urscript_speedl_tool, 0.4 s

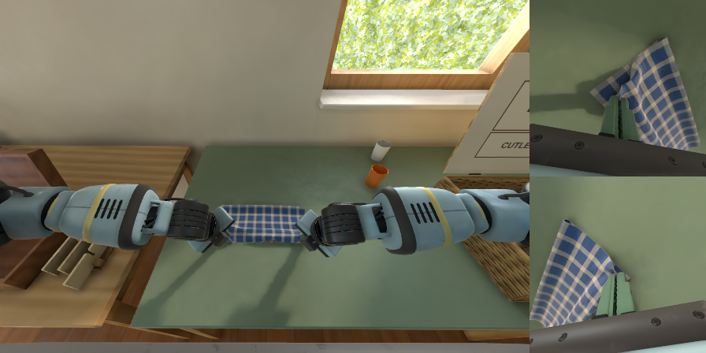R 123 506 250, -14 93 34, 70 33 -63, 2. L -123 507 262, 14 93 34, 70 -34 63, 2. Base. Head 0 45. Camera 530, 0 70 71, 100 0 0

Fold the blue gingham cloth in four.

speedl(in_tool([0.000, 0.000, 0.000, 0.00, 0.00, 0.00]), a=5) # right
rq_move(221) # right
speedl(in_tool([0.000, 0.000, 0.000, 0.00, 0.00, 0.00]), a=5) # left
rq_move(220) # left
set_base([0.000, 0.000, 0.000])
set_head([0.00, 0.00])
